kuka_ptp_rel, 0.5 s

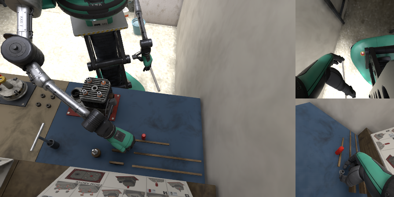R joints 76 18 -89 54 89 -39 -19, 629 -24 800, 0 0 -100, 64 77 0, 10, tips 15 29 124, 15 65 125, 7 43 74, -10 40 66, -21 39 59. L joints -49 5 0 124 1 -75 34, 73 213 636, -60 -27 -76, -63 -43 65, 96, tips 15 12 123, 21 -106 124, 4 -106 125, -13 -107 122, -28 -104 102. Torso joints 268. Base. Camera 811 -29 1522, -44 20 -87, 31 95 6

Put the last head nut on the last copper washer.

R: PTP_REL {A1 -0.25, A2 -0.30, A3 0.12, A4 -0.53, A5 0.07, A6 0.11, A7 -0.37}
R: GRIP(3.1)
R: SET_thumb({thumb_x -0.2, thumb_y 4.9, thumb_z 0.0})
R: SET_index({index_x 1.2, index_y -4.6, index_z 0.1})
